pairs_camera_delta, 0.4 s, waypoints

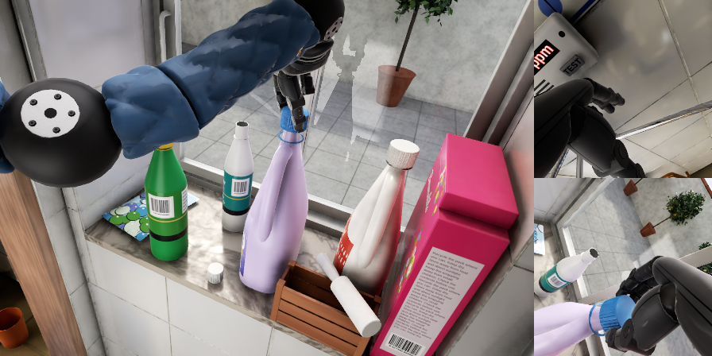R 46 -110 621, 15 75 64, -20 -61 77, 41, tips 16 17 123, 26 74 125, 6 74 125, -14 43 56. L -764 -440 763, -11 82 56, -40 48 -78, 96, tips 17 13 122, 29 -106 123, 6 -107 125, -18 -107 121. Camera 630, 11 -82 -56

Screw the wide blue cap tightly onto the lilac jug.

R: position x=-2 y=+12 z=+8 rotation rx=-0.5 ry=+3.2 rz=+2.3 grip=-14 thumb thumb_x=+1 thumb_y=+14 thumb_z=-2 index index_x=+0 index_y=-6 index_z=+0 middle middle_x=+0 middle_y=-7 middle_z=-2 ring ring_x=+0 ring_y=-1 ring_z=+0 | L: position x=+1 y=+0 z=+0 rotation rx=+0.0 ry=+0.1 rz=-0.1
